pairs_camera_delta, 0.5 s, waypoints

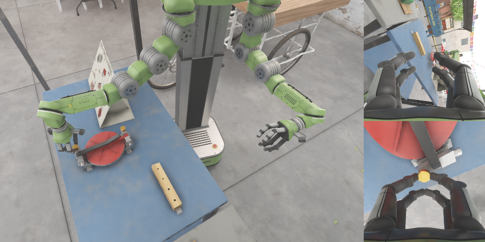R -512 118 983, -12 61 78, 5 79 -61, 18, tips 18 -17 146, 18 17 145, -18 5 141, -18 -5 141. L 348 89 908, -89 46 -5, -34 -73 -59, 36, tips 18 26 147, 18 -26 147, -18 -26 147, -18 26 147. Base. Camera 1768, 4 -61 -79

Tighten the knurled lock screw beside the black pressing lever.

R: position x=+11 y=-13 z=+10 rotation rx=-2.7 ry=+40.6 rz=+51.6 grip=-15 thumb thumb_x=+1 thumb_y=+21 thumb_z=-10 index index_x=+0 index_y=-30 index_z=-15 middle middle_x=+0 middle_y=-19 middle_z=-11 ring ring_x=+0 ring_y=+19 ring_z=-11 | L: position x=+0 y=+0 z=+0 grip=-1 thumb thumb_x=+0 thumb_y=+0 thumb_z=+0 index index_x=+0 index_y=+0 index_z=+0 middle middle_x=+0 middle_y=-1 middle_z=+0 ring ring_x=+0 ring_y=+1 ring_z=+0 | base forward=+0 left=+0 turn_left=+0.0
